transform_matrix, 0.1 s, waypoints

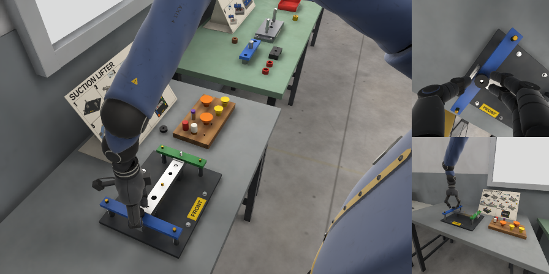R 608 213 108, 1 0 -100, 72 -69 0, 37, tips 0 -30 176, 15 29 178, -15 29 178. Base. Camera 180 466 856, 43 -56 -71, -79 -61 0
matrix: 0.693 0.721 0.006 0.608 0.721 -0.693 0.004 0.213 0.007 0.002 -1.000 0.108; gripper: 0.037; thumb: 0.000 -0.030 0.176; index: 0.015 0.029 0.178; middle: -0.015 0.029 0.178
base: 0.000 0.000 0.000

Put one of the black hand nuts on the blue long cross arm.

matrix: 0.332 0.943 -0.002 0.608 0.943 -0.332 0.008 0.213 0.007 -0.004 -1.000 0.108; gripper: 0.028; thumb: 0.000 -0.027 0.175; index: 0.015 0.026 0.177; middle: -0.015 0.027 0.177
